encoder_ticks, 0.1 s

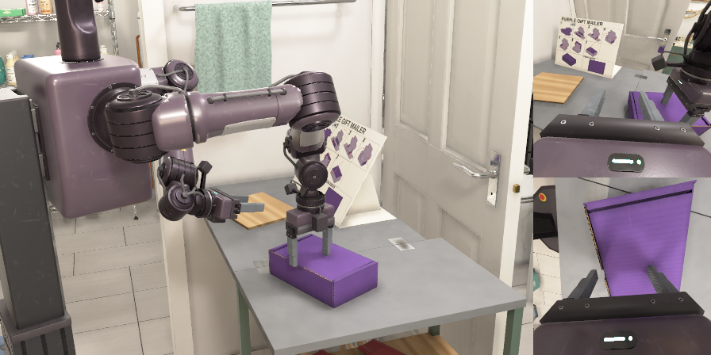R joints 95 19 -122 83 -61 9 63, 501 -104 80, -3 0 -100, 100 4 -3, 91. L joints 88 14 -139 123 -1 -106 139, 436 50 182, 97 4 -24, 4 -100 0, 60. Torso joints 807. Base. Camera -265 -1158 716, 50 81 -32, 84 -54 -4
3127,2262,656,2998,1358,2155,2764,91,3054,2209,472,3449,2031,841,3628,60,807,0,0,2048

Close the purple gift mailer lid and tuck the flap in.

3149,2274,669,3016,1332,2177,2764,90,3054,2209,472,3451,2031,839,3628,60,807,0,0,2048
